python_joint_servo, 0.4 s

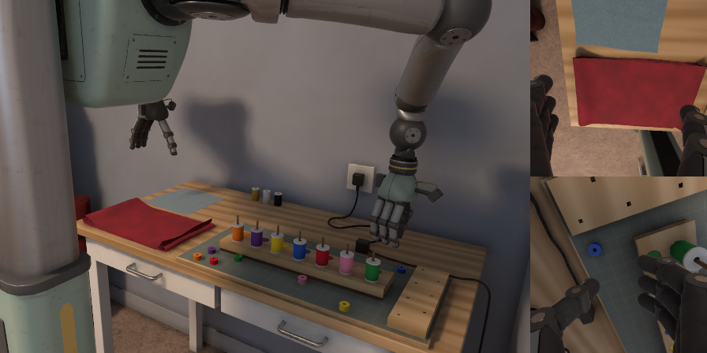R joints 86 56 -118 86 -60 1 -47, 497 -414 110, -5 1 -100, -97 22 5, 40, tips 0 -29 145, 23 27 147, 0 28 147, -23 28 147. L joints 102 55 -120 108 -68 0 -128, 481 318 213, 0 0 -100, 0 -100 0, 126, tips 0 76 145, 23 -74 147, 0 -74 147, -23 -74 147. Torso joints 825. Base. Camera -423 -632 501, 82 50 -28, 53 -85 3
right.servo_j([1.497, 0.980, -2.057, 1.501, -1.056, 0.025, -0.816])
right.gripper.move(0.040)
right.move_thumb(0.000, -0.029, 0.145)
right.move_index(0.023, 0.027, 0.147)
right.move_middle(0.000, 0.028, 0.147)
right.move_ring(-0.023, 0.028, 0.147)
left.servo_j([1.773, 0.955, -2.097, 1.890, -1.193, -0.001, -2.238])
left.gripper.move(0.126)
left.move_thumb(0.000, 0.076, 0.145)
left.move_index(0.023, -0.074, 0.147)
left.move_middle(0.000, -0.074, 0.147)
left.move_ring(-0.023, -0.074, 0.147)
torso.move(0.825)
base.move(0.000, 0.000, 0.000)

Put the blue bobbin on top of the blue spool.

right.servo_j([1.352, 0.862, -2.034, 1.209, -0.957, 0.099, -0.762])
right.move_thumb(0.000, -0.030, 0.145)
left.servo_j([1.774, 0.958, -2.097, 1.894, -1.194, -0.002, -2.237])
